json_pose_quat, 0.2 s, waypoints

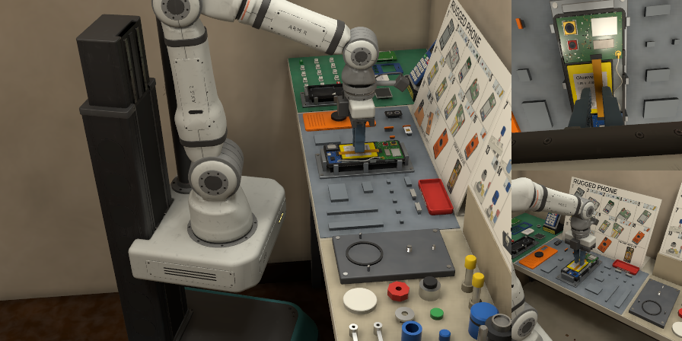R 368 61 53, 0 0 -100, 31 -95 0, 14. Camera 584 -1363 930, -25 80 -55, 96 26 -6
{"arm": {"position": [0.368, 0.061, 0.053], "rotation": [0.001, -0.988, -0.155, 0.001], "gripper": 0.014}}

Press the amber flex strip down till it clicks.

{"arm": {"position": [0.367, 0.068, 0.052], "rotation": [0.001, -0.988, -0.155, 0.002]}}
